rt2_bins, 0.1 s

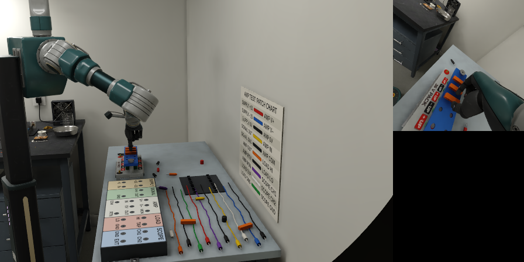R 375 -56 109, -2 0 -100, 49 87 -1, 9, tips 15 30 124, 15 64 125, 7 44 69, -10 41 62, -22 40 56. Base. Camera -447 -1554 627, 61 75 -26, 78 -63 -1

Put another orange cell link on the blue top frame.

0 128 128 128 128 128 128 231 128 128 128 128 128 128 127 128 129 128 128 128 128 128 128 128 128 128
